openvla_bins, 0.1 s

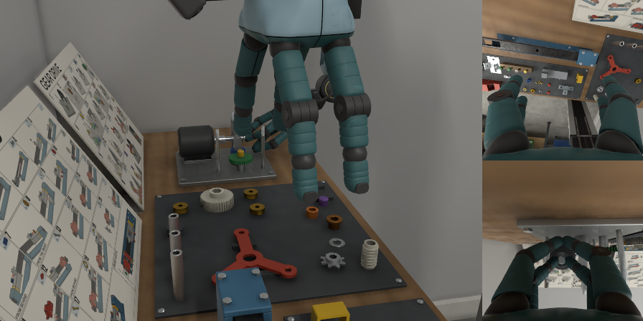R 30 -46 1109, -82 56 9, 16 38 -91, 0, tips 18 -7 130, 19 7 130, -19 11 131, -19 -13 132. L 39 -13 362, 2 92 39, -31 -37 88, 112, tips 19 66 131, 19 -66 131, -19 -66 131, -19 66 131. Base. Camera 1286, -2 -92 -39

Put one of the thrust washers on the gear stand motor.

128 128 128 128 128 128 0 128 126 128 128 130 128 128 131 129 128 126 128 128 128 128 128 128 128 255 128 128 128 128 128 128 128 128 128 128 128 128 128 128 128
